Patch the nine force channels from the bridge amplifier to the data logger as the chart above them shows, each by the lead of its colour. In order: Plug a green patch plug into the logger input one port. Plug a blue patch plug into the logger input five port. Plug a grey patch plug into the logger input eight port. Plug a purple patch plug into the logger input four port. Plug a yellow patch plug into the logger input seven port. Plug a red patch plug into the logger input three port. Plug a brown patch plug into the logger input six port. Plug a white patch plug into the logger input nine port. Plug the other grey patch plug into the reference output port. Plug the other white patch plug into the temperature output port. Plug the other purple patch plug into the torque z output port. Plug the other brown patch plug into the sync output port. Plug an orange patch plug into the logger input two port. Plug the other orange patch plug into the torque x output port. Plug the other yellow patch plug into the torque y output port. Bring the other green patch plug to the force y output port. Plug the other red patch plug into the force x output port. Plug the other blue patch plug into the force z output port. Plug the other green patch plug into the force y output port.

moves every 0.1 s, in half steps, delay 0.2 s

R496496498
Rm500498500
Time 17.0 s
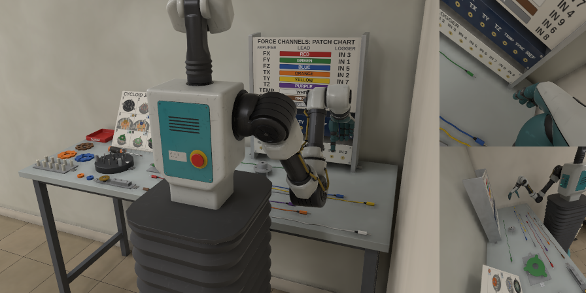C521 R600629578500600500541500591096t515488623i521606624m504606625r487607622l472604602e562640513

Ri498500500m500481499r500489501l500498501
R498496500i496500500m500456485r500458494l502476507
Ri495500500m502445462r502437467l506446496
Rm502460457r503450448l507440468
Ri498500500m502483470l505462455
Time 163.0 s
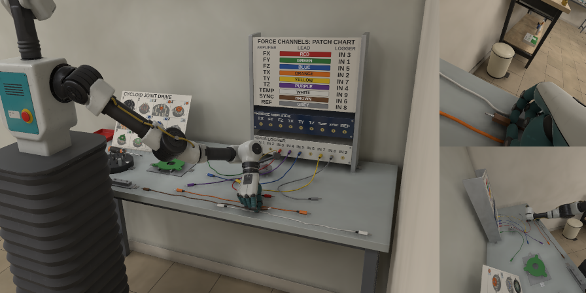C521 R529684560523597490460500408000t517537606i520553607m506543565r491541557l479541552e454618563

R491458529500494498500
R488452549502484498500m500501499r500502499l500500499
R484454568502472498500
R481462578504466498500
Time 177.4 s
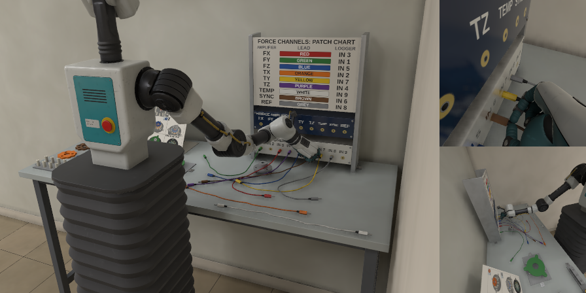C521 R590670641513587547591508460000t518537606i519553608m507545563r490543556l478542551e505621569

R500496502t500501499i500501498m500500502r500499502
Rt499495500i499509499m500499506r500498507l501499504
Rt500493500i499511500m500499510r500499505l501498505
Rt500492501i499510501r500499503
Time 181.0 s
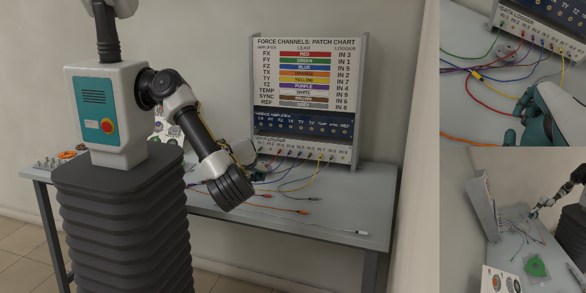C521 R519666577482598513557500582010t518529606i517565608m507544574r490540566l479539560e505613472

R421522469503470506500
R442534477502482504500
R465540489500492502500
R480542496500496502500
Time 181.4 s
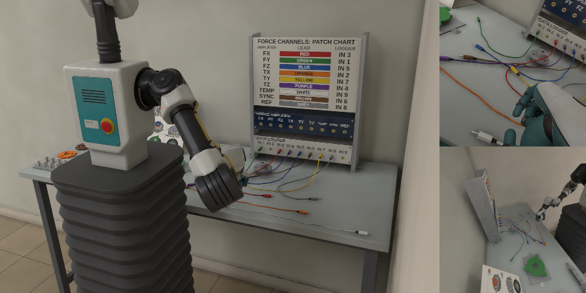C521 R502670569477597510536499593010t518529606i517565608m507544574r490540566l479539560e493611463

R492532501
hold
hold
R498498502
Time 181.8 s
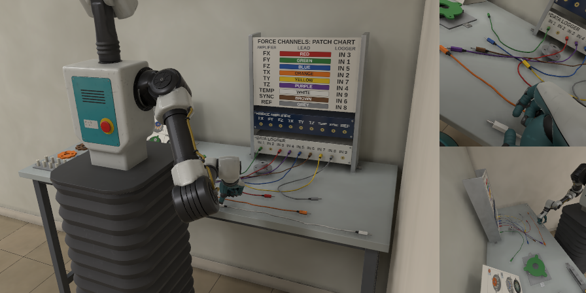C521 R499677568476597509534499594010t518529606i517565608m507544574r490540566l479539560e484616464

hold
hold
hold
R499498506
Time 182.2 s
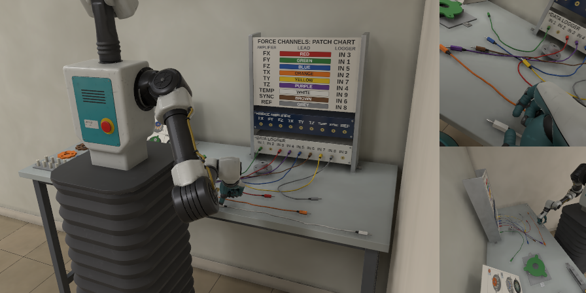C521 R499677567476597509534499594010t518529606i517565608m507544574r490540566l479539560e483616464

R499500508
R499500508
hold
hold
hold
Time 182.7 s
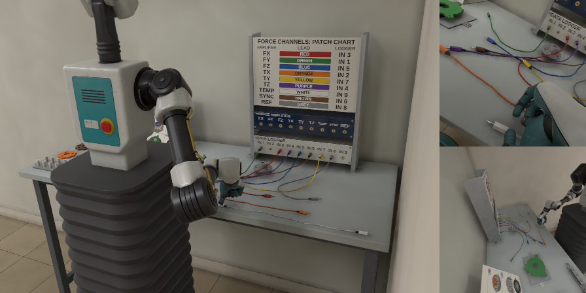C521 R499677568476597510534499594010t518529606i517565608m507544574r490540566l479539560e482618465

R510488501498500496500
R524478504495500490500
R547466512494500482500
R566462522495498472500
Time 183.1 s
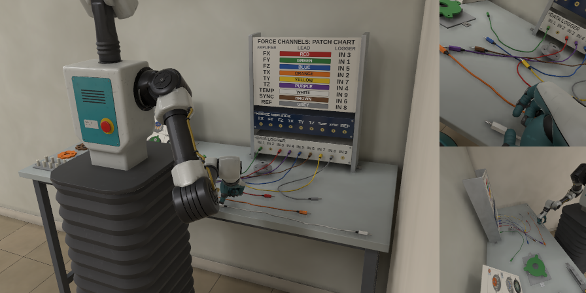C521 R500676568477597509534500594010t518529606i517565608m507544574r490540566l479539560e483617465

R579458531497496466500
R586456536496498460500
R588450540496498458500
R588446540498500458500
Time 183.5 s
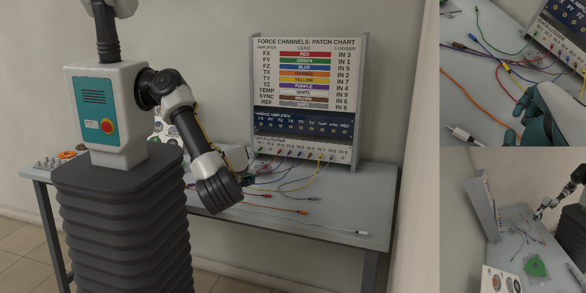C521 R515669572495600506532496595010t518529606i517565608m507544574r490540566l479539560e498612466

R586442538498502458500
R586440536498504458500
R583436535496506458500
R579434529496508460500
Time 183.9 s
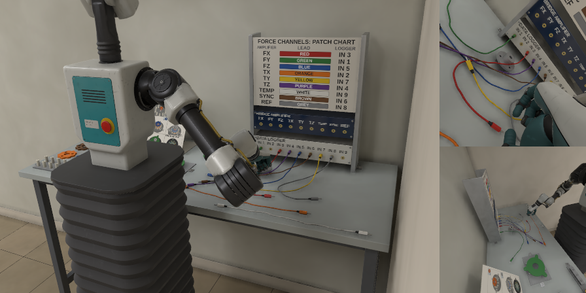C521 R533658579523597504531489594010t518529606i517565608m507544574r490540566l479539560e510610473

R558446517491510471500
R528468503488510483500
R477506492489506507500
R438538485490498525500
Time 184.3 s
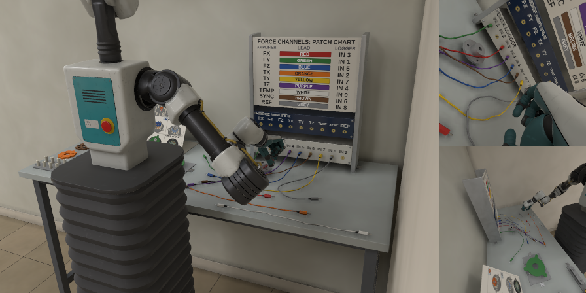C521 R549646582545589497533486593010t518529606i517565608m507544574r490540566l479539560e513616482

R420548483493494535500
R426540487495494533500
R449522493496496526500
R470510499498496518500
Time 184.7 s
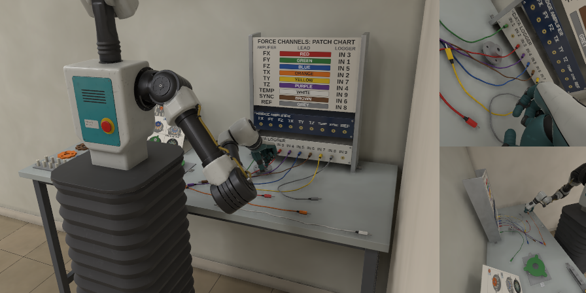C521 R537653579530595493533496594010t518529606i517565608m507544574r490540566l479539560e506621482

R488502503499498510500
hold
hold
R496498504
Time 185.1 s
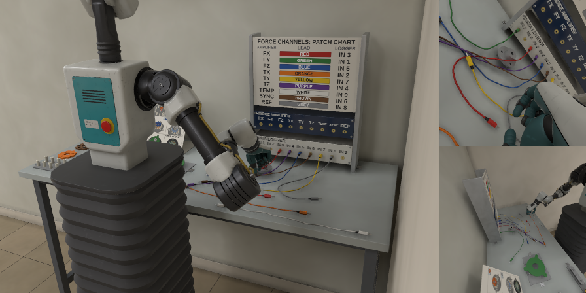C521 R532656578520598493532501595010t518529606i517565608m507544574r490540566l479539560e509617480

hold
B500504500
B500515500
B501530501
